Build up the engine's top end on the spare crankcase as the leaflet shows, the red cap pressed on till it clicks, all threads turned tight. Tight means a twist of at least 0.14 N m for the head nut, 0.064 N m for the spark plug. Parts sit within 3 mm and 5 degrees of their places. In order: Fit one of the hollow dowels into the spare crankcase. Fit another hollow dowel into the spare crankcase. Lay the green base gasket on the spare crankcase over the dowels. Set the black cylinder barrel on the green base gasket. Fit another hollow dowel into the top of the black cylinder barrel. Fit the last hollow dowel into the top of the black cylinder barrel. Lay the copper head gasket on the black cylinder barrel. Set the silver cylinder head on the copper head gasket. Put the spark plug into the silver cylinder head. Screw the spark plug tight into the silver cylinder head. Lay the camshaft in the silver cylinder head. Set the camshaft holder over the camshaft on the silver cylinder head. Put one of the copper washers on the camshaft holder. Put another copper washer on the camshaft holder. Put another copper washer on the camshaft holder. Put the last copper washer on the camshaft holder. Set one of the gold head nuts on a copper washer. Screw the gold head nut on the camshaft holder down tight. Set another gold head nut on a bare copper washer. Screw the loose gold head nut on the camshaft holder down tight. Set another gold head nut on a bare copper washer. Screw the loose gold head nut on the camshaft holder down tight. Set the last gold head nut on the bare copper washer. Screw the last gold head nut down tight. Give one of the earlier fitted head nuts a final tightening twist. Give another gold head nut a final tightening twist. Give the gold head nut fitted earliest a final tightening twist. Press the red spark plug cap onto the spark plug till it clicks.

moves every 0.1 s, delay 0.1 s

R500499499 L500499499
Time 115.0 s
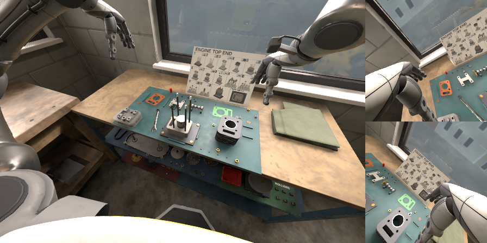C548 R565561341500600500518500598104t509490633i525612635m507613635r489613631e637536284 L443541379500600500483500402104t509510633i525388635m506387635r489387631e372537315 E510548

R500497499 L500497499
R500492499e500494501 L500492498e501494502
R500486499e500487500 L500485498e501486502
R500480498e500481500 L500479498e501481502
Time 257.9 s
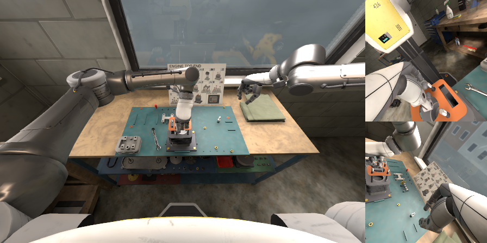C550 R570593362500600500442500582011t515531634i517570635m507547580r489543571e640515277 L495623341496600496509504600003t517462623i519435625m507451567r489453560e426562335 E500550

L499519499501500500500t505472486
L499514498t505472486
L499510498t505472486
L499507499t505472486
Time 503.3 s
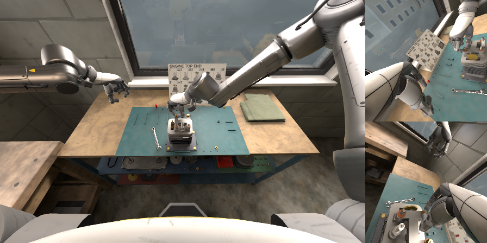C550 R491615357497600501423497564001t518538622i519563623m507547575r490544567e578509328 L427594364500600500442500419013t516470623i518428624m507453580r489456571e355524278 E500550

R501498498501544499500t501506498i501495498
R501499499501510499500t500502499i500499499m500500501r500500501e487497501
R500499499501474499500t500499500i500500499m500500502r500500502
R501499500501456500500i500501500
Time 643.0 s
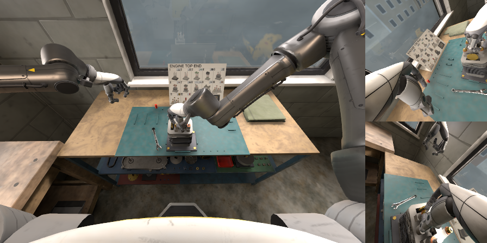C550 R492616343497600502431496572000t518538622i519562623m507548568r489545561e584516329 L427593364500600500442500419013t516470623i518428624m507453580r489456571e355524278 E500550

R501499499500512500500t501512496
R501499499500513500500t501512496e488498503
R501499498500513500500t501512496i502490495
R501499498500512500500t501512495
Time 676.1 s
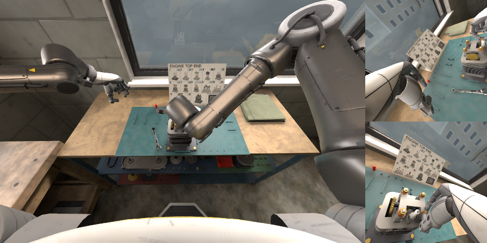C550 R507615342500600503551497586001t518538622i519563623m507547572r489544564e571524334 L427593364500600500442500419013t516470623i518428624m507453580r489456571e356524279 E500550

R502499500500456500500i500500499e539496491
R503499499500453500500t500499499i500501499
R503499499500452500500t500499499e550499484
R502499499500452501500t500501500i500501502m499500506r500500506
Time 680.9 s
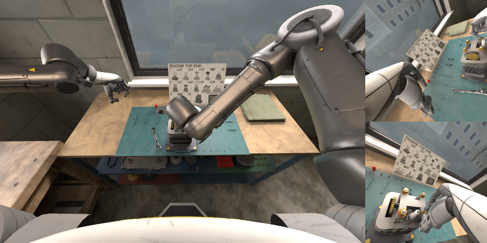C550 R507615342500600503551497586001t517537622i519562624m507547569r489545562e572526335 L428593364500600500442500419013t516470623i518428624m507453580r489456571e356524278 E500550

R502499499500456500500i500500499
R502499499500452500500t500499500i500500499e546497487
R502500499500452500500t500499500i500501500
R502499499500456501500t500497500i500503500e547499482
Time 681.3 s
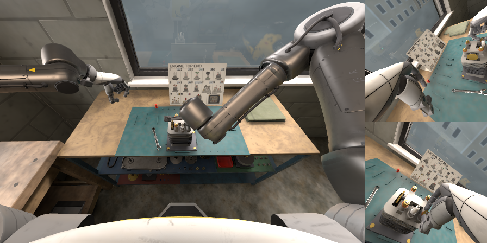C550 R506615343500600503492497600004t517535623i519564623m507547571r489544563e589524330 L428593364500600500442500419013t516470623i518428624m507453580r489456571e355524278 E500550

R502499499500473502500t500496500i500504500
Ri500503500
Rt500499500m500500504r500500503
Ri499501501m500500506r500500505
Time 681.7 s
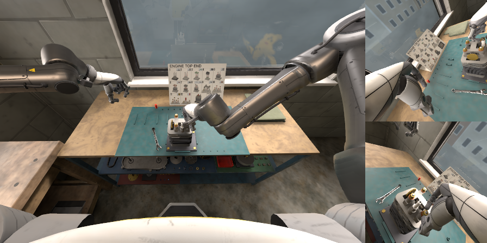C550 R506615343498600503460497592009t517532623i519567623m507547571r489544563e596524327 L427593364500600500442500419013t516470623i518428624m507453580r489456571e355524278 E500550

R501499499500498500500t501503500i500499501m500500508r500499508
R501499499500489500500t501506500i500496501
R501499499500481500500i501495500r500500503
R502499500500477500500t500502499i500498499e515495491
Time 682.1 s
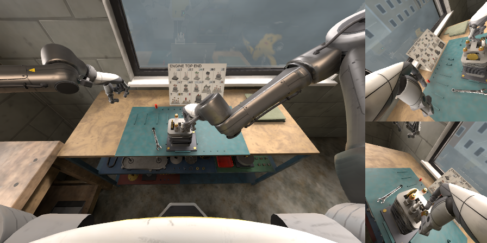C550 R506615343498600502451497587004t517535623i519566624m507547580r490543571e600524325 L427593364500600500442500419013t516470623i518428624m507453580r489456571e355524278 E500550

R501499500500483501500t500504499i500496498m500500499r500501499
R501500500500508501500t501506498i501494497m500500497r500500497
R500500499500533500500t500508497i501493497m500500496r500500497e476506514
R500499498500545500500t501508497i501493497r500500497
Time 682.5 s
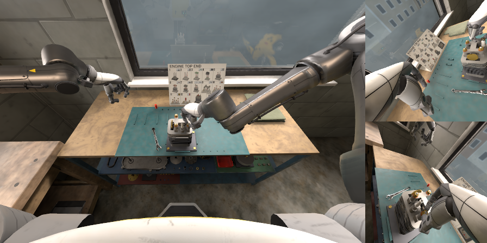C550 R506616343498600502448497585001t517537622i519562623m507547578r490544570e598525326 L427594364500600500442500419013t516470623i518428624m507453580r489456571e355524279 E500550

R499499498500548500500t501508498m500500497r500500497e451503520
R499499498500548499500t501508498m500500497r500500497
R499499498501548498500t501508498i501495498m500500497r500500497e445501516
R499499498501548498500t501508497m500500497r500500497
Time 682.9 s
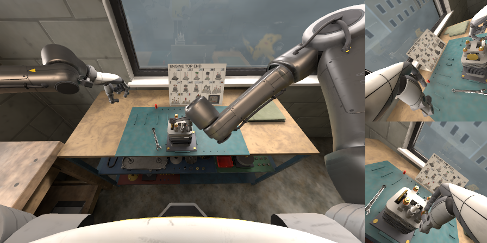C550 R507616343499600502514498599001t517537622i519562623m507547574r490544566e579526333 L427594364500600500442500419013t516470623i518428624m507453580r489456571e355524279 E500550

R499499498501539498500t501506498i501496498e461503508
R499499499501506499500t500502500i500499500m500500501r500500501
R500499500500472499500t500499500i500500499r500500502
R503499499500455499500t500498500i500500499e540495491
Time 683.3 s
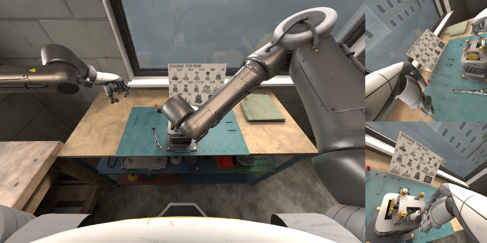C550 R507616343501600503542497591001t518538622i519563623m507547573r490544564e575526334 L428594364500600500442500419013t516470623i518428624m507453580r489456571e356524278 E500550

R504499499500452500500i500500499
R502499499500453501500t500499500i500501500e552498484
R501499499500453501500t500502500m499500507r500500506
R502499500500452501500t500505499i500497500m499500505r500500504e546495478
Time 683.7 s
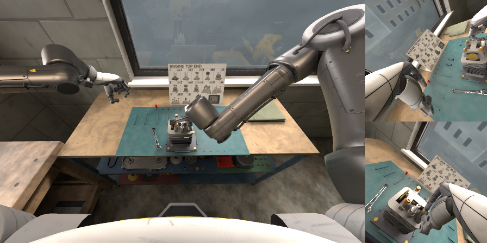C550 R506616343500600503475497597004t517535622i519564623m507547574r490544566e593525328 L427594364500600500442500419013t516470623i518428624m507453580r489456571e355524279 E500550

R502499500500461502500t501508498i501494498m500501500r500501500
R502499500500495502500t501508497m500500496r500500497
R501499499499529501500t501508497i501494497r500500497e482506512
R500499499500544501500t501508498m500500497r500500497e463505519
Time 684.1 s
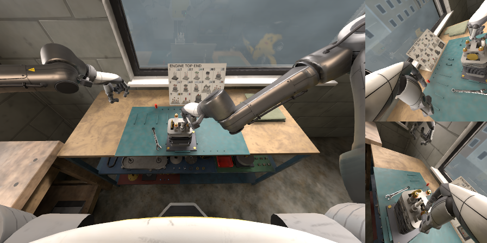C550 R506615343498600503448497585001t518537622i519562623m507547575r490544567e597525326 L427593364500600500442500419013t516470623i518428624m507453580r489456571e355524279 E500550

R499499499501547500500t501507498m500500497r500500497
R500499499501548500500t501507498i501494498m500500497e449503518
R500499498500548499500t501508497m500500497r500501497
R500499498500549499500e450502512
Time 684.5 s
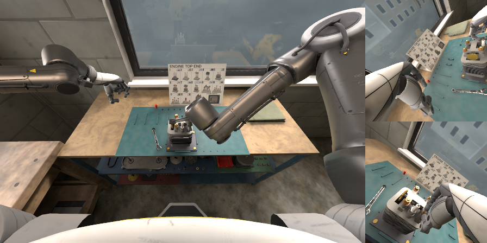C550 R507616343498600503513497599001t517537622i519562623m507547572r490544564e579527333 L427594364500600500442500419013t516470623i518428624m507453580r489456571e355524279 E500550

R500499498500540498500t500506498i500496498r500500499
R500499499501506498500t500501500i500499499m500500501r500499501
R501499500500471499500t500499500i500500499r500499502
R502499499500455500500e540495490
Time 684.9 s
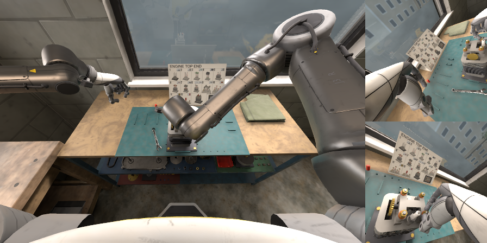C550 R507616343501600503542497591001t517537622i519563623m507547571r490544563e576527334 L428594364500600500442500419013t516470623i518428624m507453580r489456571e356524278 E500550

R503499498500453500500t500499500i500501500
R502499499500453501500t500499500e549498483
R502499500500452501500t500501500m500500509r500500507
R502499500500452501500t500505499i500497499m500500507r500500506e547496479
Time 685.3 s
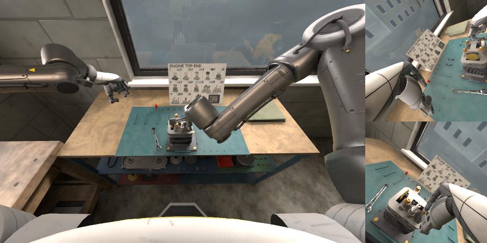C550 R506615343500600503466497594004t517535622i519564623m507546573r490544565e594525328 L427593364500600500442500419013t516470623i518428624m507453580r489456571e355524278 E500550

R502499500500461501500t501508498i501494498m500501502r500501502
R502499500500495502500t501508498i501494498m500500497r500500497
R501499499499529502500t501508498i501494498r500500497e482507510
R500499499499545501500t501507498i501494498m500500497r500500497
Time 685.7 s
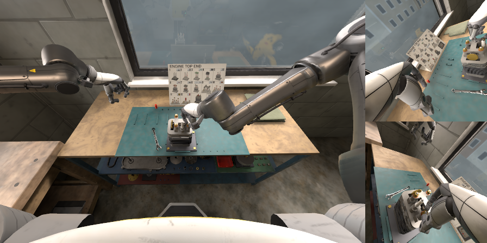C550 R506616343498600503448497585001t518537622i519562623m507547575r490544567e598525326 L427594364500600500442500419013t516470623i518428624m507453580r489456571e355524279 E500550

R500499499500548500500t501507498m500500497r500500497e454504520
R500499499501548499500t501508497m500500497
R500499499501548499500t501508497m500500497r500501497e448502516
R500499498500548499500
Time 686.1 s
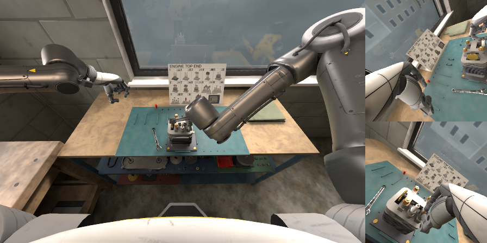C550 R507616343499600503514497599001t517537622i519562623m507547572r490544564e580528333 L427594364500600500442500419013t516470623i518428624m507453580r489456571e355524279 E500550

R500499498500539498500t500505498i500496498r500500499
R500499499500505498500t500502500i500499500m500500501r500499501e490499501
R500499500501472499500t500499500i501500500
R502499499500456500500i501500500e538495490
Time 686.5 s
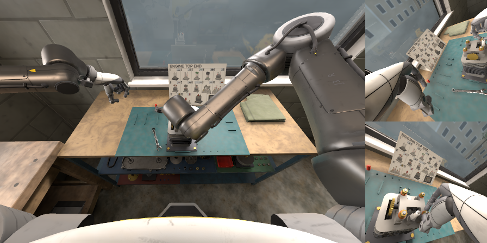C550 R507615343501600503541497591001t517537622i519563623m507547570r490544563e576527334 L428594364500600500442500419013t516470623i518428624m507453580r489456571e356524278 E500550

R503499499500453500500t500499500i500501500m500500501r500500501
R503499499500452501500t500499500e552498483
R502500499500452501500t500502500i499499500m500500509r500499508
R501500500500452501500t500506498i500496498m500500507r500500506e545495479
